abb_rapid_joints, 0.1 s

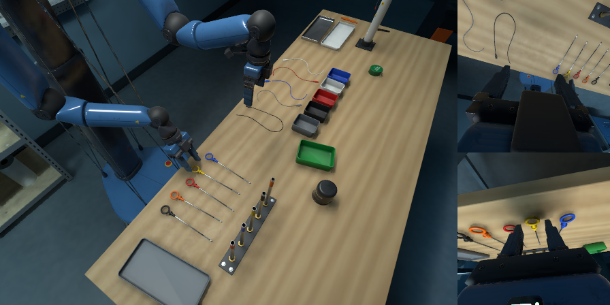R joints -31 -3 84 -21 -57 44, 474 -59 39, 51 -4 -86, 9 100 0, 45. L joints -6 34 80 0 -114 6, 617 162 276, 0 0 -100, 0 -100 0, 94. Torso joints 818. Camera 828 -449 844, -26 51 -82, 89 45 0
T_ROB_R: MoveAbsJ [-30.8,-2.9,83.8,-20.9,-57.0,43.6], vmax, fine, tool0;
T_ROB_R: g_MoveTo 44.9;
T_ROB_L: MoveAbsJ [-5.7,34.2,79.9,0.0,-114.2,5.7], vmax, fine, tool0;
T_ROB_L: g_MoveTo 94.0;
Set_torso [817.9];

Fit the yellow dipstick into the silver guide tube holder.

T_ROB_R: MoveAbsJ [-29.5,-1.1,79.5,-21.0,-54.1,43.2], vmax, fine, tool0;
T_ROB_L: MoveAbsJ [-5.7,34.2,80.0,0.0,-114.2,5.7], vmax, fine, tool0;
